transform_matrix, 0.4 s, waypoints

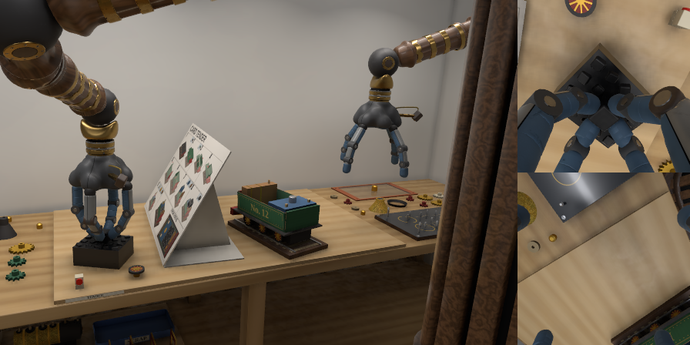R 568 -200 198, 0 0 -100, -24 97 0, 195, tips 0 -107 179, 107 0 179, 0 107 179, -107 0 179. L 555 544 81, 0 0 -100, -88 48 0, 20, tips 0 20 178, 20 1 179, 0 -20 179, -20 1 179. Base. Camera -449 611 479, 88 -39 -25, -40 -92 5
right matrix: -0.970 -0.243 0.002 0.568 -0.243 0.970 -0.005 -0.200 -0.001 -0.005 -1.000 0.198; gripper: 0.195; thumb: 0.000 -0.107 0.179; index: 0.107 0.000 0.179; middle: 0.000 0.107 0.179; ring: -0.107 0.000 0.179
left matrix: -0.479 -0.878 -0.002 0.555 -0.878 0.479 0.002 0.544 -0.001 0.003 -1.000 0.081; gripper: 0.020; thumb: 0.000 0.020 0.178; index: 0.020 0.001 0.179; middle: 0.000 -0.020 0.179; ring: -0.020 0.001 0.179
base: 0.000 0.000 0.000

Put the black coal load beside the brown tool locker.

right matrix: -0.970 -0.243 0.002 0.568 -0.243 0.970 -0.004 -0.200 -0.001 -0.004 -1.000 0.198; thumb: 0.000 -0.108 0.178
left matrix: -0.349 -0.937 -0.004 0.560 -0.937 0.349 0.000 0.463 0.002 0.003 -1.000 0.207; gripper: 0.005; thumb: 0.000 0.010 0.172; index: 0.002 0.000 0.168; middle: 0.000 -0.002 0.168; ring: -0.002 0.000 0.168
